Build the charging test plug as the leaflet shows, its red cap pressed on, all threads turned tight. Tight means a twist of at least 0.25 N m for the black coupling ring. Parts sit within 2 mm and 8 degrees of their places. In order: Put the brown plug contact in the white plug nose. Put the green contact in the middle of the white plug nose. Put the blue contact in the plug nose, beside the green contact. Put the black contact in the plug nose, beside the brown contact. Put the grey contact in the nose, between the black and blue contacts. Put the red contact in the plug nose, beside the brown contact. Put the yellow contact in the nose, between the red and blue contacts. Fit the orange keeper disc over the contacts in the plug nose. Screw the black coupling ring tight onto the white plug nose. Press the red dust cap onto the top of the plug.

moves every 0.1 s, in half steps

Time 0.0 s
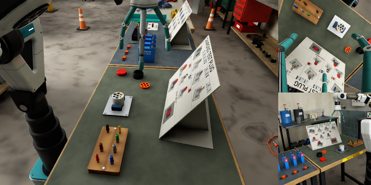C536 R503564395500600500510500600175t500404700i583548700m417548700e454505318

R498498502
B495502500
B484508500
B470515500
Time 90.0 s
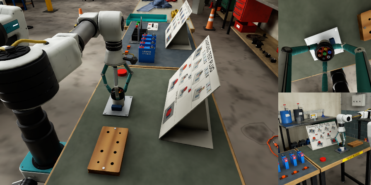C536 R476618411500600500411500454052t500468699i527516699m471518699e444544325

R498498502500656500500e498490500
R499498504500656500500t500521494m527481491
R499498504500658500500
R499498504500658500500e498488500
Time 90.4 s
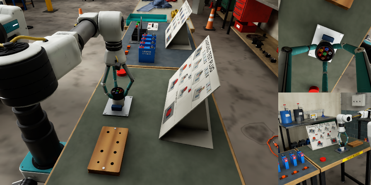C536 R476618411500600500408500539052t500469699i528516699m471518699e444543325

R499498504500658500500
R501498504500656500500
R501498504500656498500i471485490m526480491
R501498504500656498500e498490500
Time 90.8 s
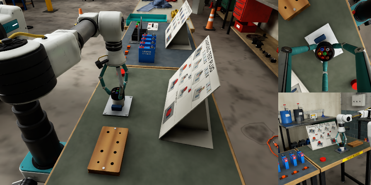C536 R476618411500600500471500596052t500468699i528516699m472518699e444541326

R502498502500658498500
R502496502500658500500
R502498502500658500500i469486490m525480491e496488497
R502498502500656500500
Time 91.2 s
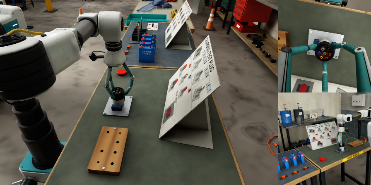C536 R476618411500600500555500583052t500468699i528515699m472517699e444539326

R502498500500656498500
R502498500500658500500e495486495
R502498500500658500500
R502496500500658500500
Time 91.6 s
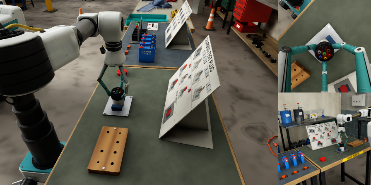C536 R476618412500600500599500510052t500467699i527515699m471516699e444537326

R500498500498658500500i471487491e496486497
R500498498500656500500
R500498500500656500500
R498498500500656500500e496484499
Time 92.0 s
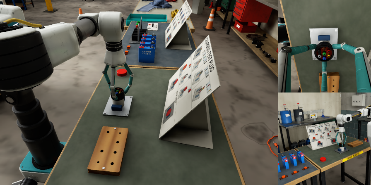C536 R476618412500600500572500430052t500467699i527516699m470516699e444535326

R498496500500632500500t500512498i486493497m514491497
R498496500500586500500t500499500i501500500m501500500
R498496500500532500500m499500500
R498498502500484500500t500499500i501501500m499500500
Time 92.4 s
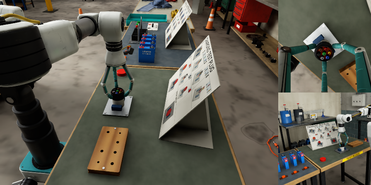C536 R476618411500600500523500403056t500465699i529516699m469517699e443533326

R498498502500438500500t500499500i501501500m498501500
R498498502498398500500t500498500i502501500m498501500
R498498502498372500500t500497500i503502500m497502500e501512496
R497498504500358500500m498501500
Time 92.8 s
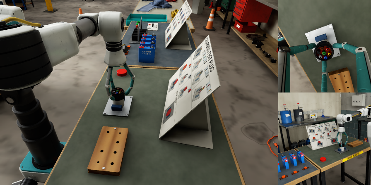C536 R476618411500600500564500423061t500462699i531517699m467518699e444535326

R499498504500352500500
R500498502500348500500i502501500m500501500e500512498
R500498502500348500500i502501500
R498498502500348500500
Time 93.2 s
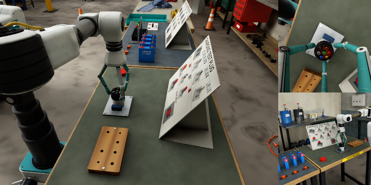C536 R477618411500600500600500496064t500461699i533519699m466519699e444537326

R497498504500348500500
R498498502498348500500e500510498
R498498502498348500500
R498498502498350500500
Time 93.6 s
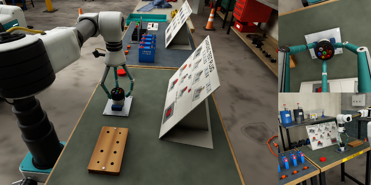C536 R476618411500600500569500573065t500461699i533519699m466519699e444539326

R497498504500350500500
R500498502500348500500e499510496
R500498502500348500500
R498498502500348500500
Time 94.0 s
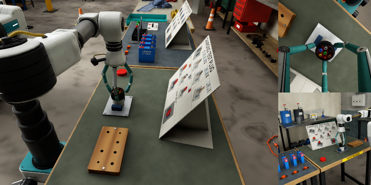C536 R477618411500600500491500600065t500461699i533519699m466519699e444541326

R497498504500348500500
R498498502500348500500e499510496
R498498502498348500500
R498498502498350500500
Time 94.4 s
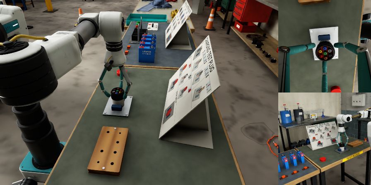C536 R476618411500600500419500558065t500461699i533519699m466519699e444542325

R497498504500350500500e499510496
R497498504500348500500
R498498502500348500500
R497498504500348498500e498508498
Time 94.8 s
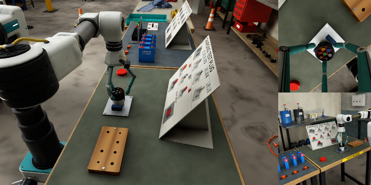C536 R476618411500600500403500477065t500461699i533519699m466519699e445544326

R495498503500348500500
R496498501500348500500
R498498502500374500500t500504500i496498500m504498500
R500498502500418500500
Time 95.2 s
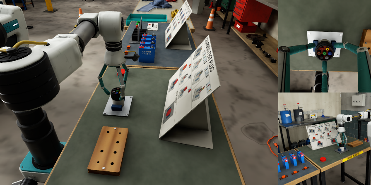C536 R476618411500600500451500413063t500462699i533519699m467519699e445545325

Rt500504500i496498500m504498500
Rt500504500i496497500m504498500
Rt500504500i496497500m501500500
R498498502i495497499m506497499
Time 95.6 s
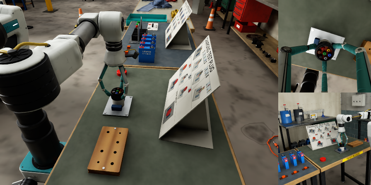C536 R476618411500600500466500406054t500467699i528517699m470516699e445546326

Rt500511498i485491496m517491496
Rt500520495i474485492m527485492
R498498502500508500500t500522494i472484491m529484491
R498498502500548500500e497492495
R498498502500594498500
R498498502500632498500
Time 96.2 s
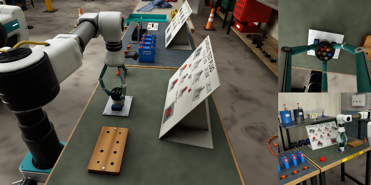C536 R476618411500600500447500415052t500468699i528516699m472517699e445545325

R498498502500648500500e497494495
R498498502500654500500
R498498502500656500500e498488500
R498498502500658500500
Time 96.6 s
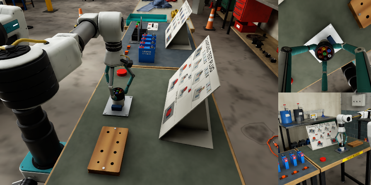C536 R476618411500600500401500483052t500468699i528516699m472517699e444544325

R498498502500658500500
R498498502500658500500i471485491e498490500
R498498502500658500500
R498498502500658500500
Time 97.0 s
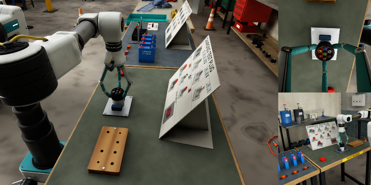C536 R476618411500600500425500566052t500468699i528516699m471517699e444542325

R497498504500656500500
R499498504500656500500e500490502
R499498504500656500500
R500498502500658500500
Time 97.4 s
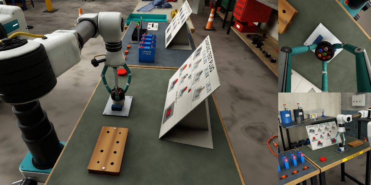C536 R476618411500600500502500600052t500468699i528516699m472517699e444541326

R500498502500658500500e496488497
R500498502500658500500t500520495i470486491
R500498502500658500500
R500498502500658500500e496488497
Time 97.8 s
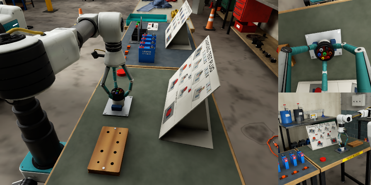C536 R476618411500600500579500561052t500468699i528516699m472516699e444539326

R500498502500658500500
R500498502500658500500
R500498502500656500500e496488497
R500498502500656500500
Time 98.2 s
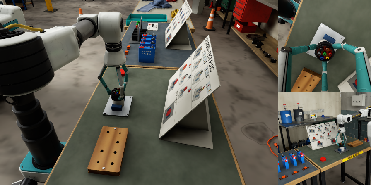C536 R476619411500600500598500478052t500468699i528517699m471516699e444537326

R500498502500658500500
R500498502500658500500e496488497
R498498500500650500500t500515497i478489494m521488494
R498498502500610500500t500505499i492496498m507496498
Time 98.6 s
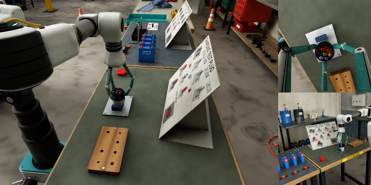C536 R476619411500600500546500411052t500468699i528517699m471516699e444535327

R498498502500560500500t500499500i501500500m500501500
R498498502500504500500t500499500i501501500m499501500
R498498502500462500500t500499500i501501500m499501500
R498498502500420500500t500498500i501501500m498501500e499506496
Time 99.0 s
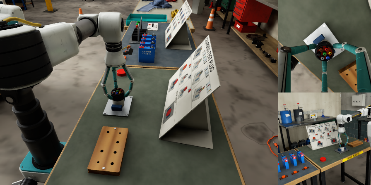C536 R476619411500600500530500404057t500465699i530518699m469518699e444535326

R498498502500388500500t500496500i504502500m496502500
R498498502500368500500t500495500m497502500
R498498502500360500500t500497500e499508496
R498498502500358500500
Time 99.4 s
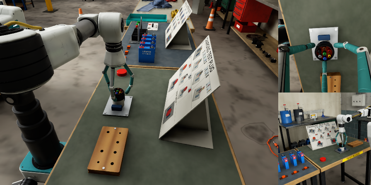C536 R476619411500600500583500444065t500460699i533520699m466520699e444536326

R498498502498358500500
R499498504498356500500
R500498502500356500500t500500501
R500498502500356500500e499510496
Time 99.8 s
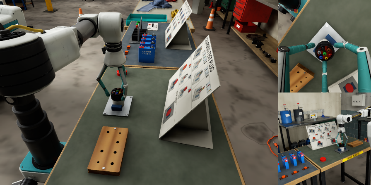C536 R476619411500600500598500521066t500460699i534520699m466520699e444538326

R498498502500356500500
R497498504500356500500
R497498504500356500500
R498498502498356500500e500512498
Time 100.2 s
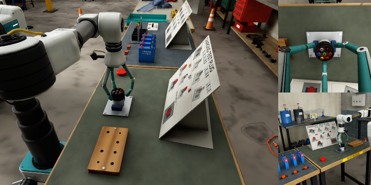C536 R476619411500600500552500585066t500460700i534520699m466520699e444540326

R498498502498364500500t500503500i498498500m502499500
R498498502498400500500t500506500i496497500m504498500
R497498504500442500500t500506500m504497500
Rt500506500i496498500m504497500
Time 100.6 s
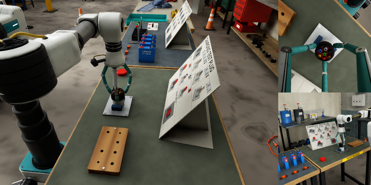C536 R476619411500600500494500600057t500465700i530517700m469518700e444541326

Rt500501500i496498500m504497500
Rt500505499i495497499m505498499
Rt500514496i485490496m516492496
Rt500522494i475485492m526486492
Rt500524493i472483490m529484490
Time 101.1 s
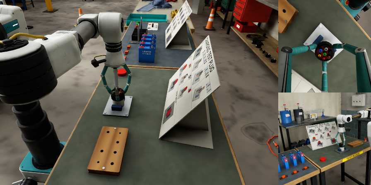C536 R476619411500600500490500600053t500468699i528517699m471516699e444541326

R497498504500526500500m528484491
R497498504500574500500i473482491e498490500
R497498504500616500500
R497498504500642500500
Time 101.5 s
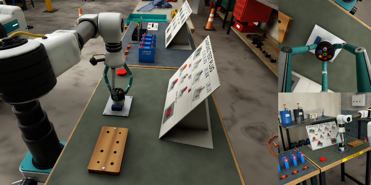C536 R476619411500600500522500598052t500468699i528517699m472517699e444540326

R497498504500652500500
R499498504500656500500e498490500
R499498504500656500500
R500498502500656500500
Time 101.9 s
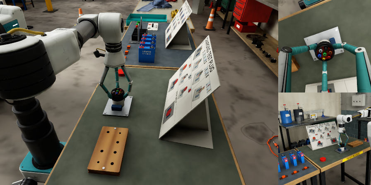C536 R476619411500600500588500547052t500468699i528517699m472517699e444539326

R500498502500638500500e496488497
R500498502500606500500
R500496502500574500500
R500496502500556500500
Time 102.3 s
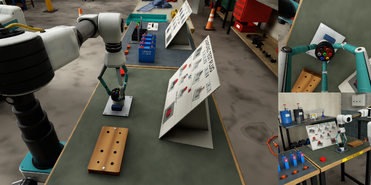C536 R476619411500600500599500483052t500468699i529516699m472517699e444537326

R500496502500548500500
R500496502500546500500
R500496502500546500500
R500496502500546500500i471484490m526483491
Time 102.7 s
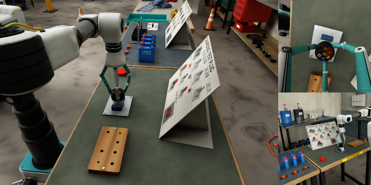C536 R476619411500600500591500458052t500468699i530514699m473518699e444537326

R500496502500546500500i470486490m524480491
R500496502500546500500
R500496502500540500500i469488490m523479491
R500496502500532500500
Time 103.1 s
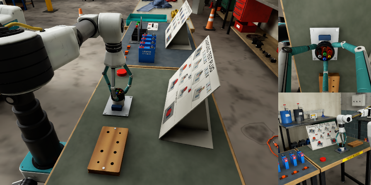C536 R476619411500600500578500437052t500468699i531512699m474520699e444537326

R498498502500498500500t500522494i467491490m521476491
Ri467493490m520474491
hold
hold
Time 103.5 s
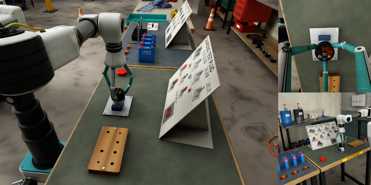C536 R476619411500600500579500438052t500468699i529514699m473519699e444537326

Ri468493491m522474491
Rt500520495i473490492m523481492
Rt500509498i487497497m509489497
R498496502t500499500i501500500m499500500
R498494502t500499500m499500500
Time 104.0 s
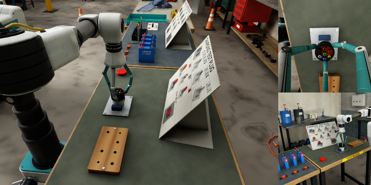C536 R476619411500600500579500438055t500466699i532514699m472520699e444537326

R498492502
R498482502t500500499i499501500m499500500
R498466502t500498500i501502500m498501500
R499444508t500494500i504505500m494502500
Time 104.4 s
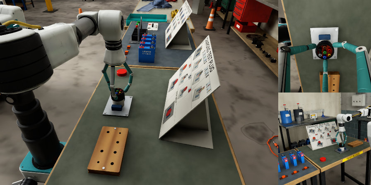C536 R476616411500600500578500438059t500464699i533516699m470520699e443536326

R499426518t500494501i505506500m494501500
R497430548498500500500i503504500
R496450587i500501500e530462570
R497478619
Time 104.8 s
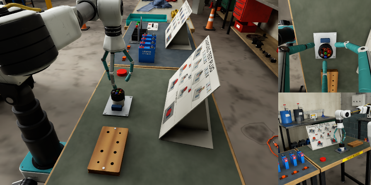C536 R476606419500600500578500438069t500459699i536520699m465521699e445530331

R498500636m499499500
R497512640
R496520642
R497522642
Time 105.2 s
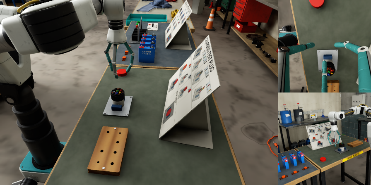C536 R476608442500600499578500438069t500459699i536520699m465520699e453529351

R497522642
R495522639e520512624
R495520639
R496528635
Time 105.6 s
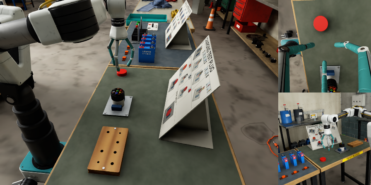C536 R476612465499600499578500438069t500459699i536520699m465520699e458531373

R496538631
R497552607
R498562577
R498560544
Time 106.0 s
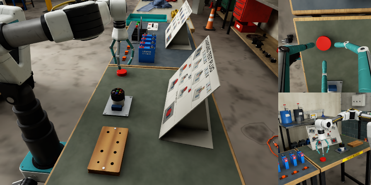C536 R475621481499600499578500438069t500459699i536520699m465520699e458537391

R498550522
R499532508
hold
hold
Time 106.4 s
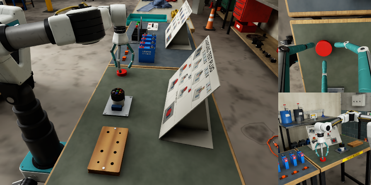C536 R476626483500600499578500438069t500459699i536520699m465520699e458541394

hold
hold
R494506501
R492514501502500498500e501502496
R492524501
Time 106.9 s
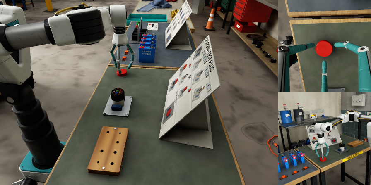C536 R475627483500600500578500438069t500459699i536520699m465520699e458541393

R494528499
R496528499
R498522500t500503500i498499500m502499500
R498514502t500505500i496498500m504498500
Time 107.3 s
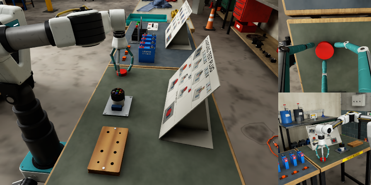C536 R475632483500600501578500438068t500460699i535520699m465520699e458543393

R498508502t500505500i496498500
Rt500505500i496498500m504498500
Rt500505500i496498500m504498500
Rt500505500i496498500m504498500
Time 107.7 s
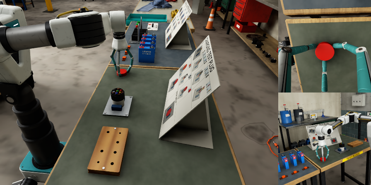C536 R475633483500600501578500438056t500467700i530517699m470517699e458544393

Rt500501500i500500501m500500501
Rt500514496i482489495m518489495
Rt500530491i462478486m538478486
R498490500t500541484i449471475m551471475
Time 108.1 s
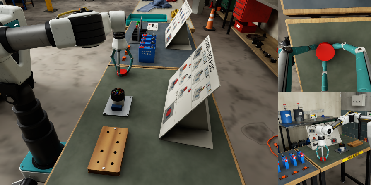C536 R475633483500600501578500438051t500471698i529517699m472517699e458544393

R498478500498500502500
R499458496t500537486i449470475
R499438486t500535487m550469475
R499428461
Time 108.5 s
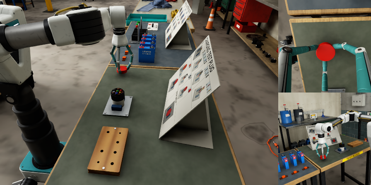C536 R475626481500600500578500438050t500472697i528517699m472517699e458541393

R500430425e502456423
R501438396e501460394
R500446376e496464375
R499452370t500536488i449470475m551471476e491470372
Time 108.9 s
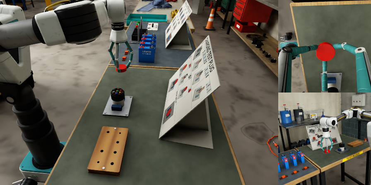C536 R475616465500600500578500438050t500472697i528517699m472517699e458534378

R500456368e483472369
R500458368
R500458368
R498460367
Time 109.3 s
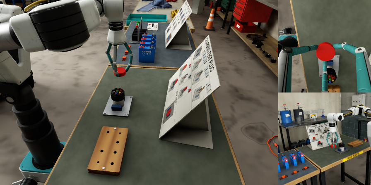C536 R475610443500600500578500438050t500472697i528517699m472517699e455530356

R500458368
R499462370t500535488i448471475m551471475
R499466372e447492389
R498486388e452500406
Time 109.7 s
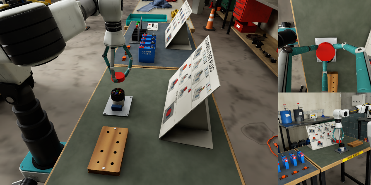C536 R476604421500600500578500438050t500472697i528517699m472517699e447528336

R499512414e463514426
R498532447e480524454
R499538473e493522472
R499528492
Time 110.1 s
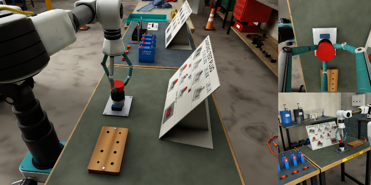C536 R476608412500600500578500438050t500472697i528517699m472517699e443531327

hold
hold
R498500502i447472475
hold
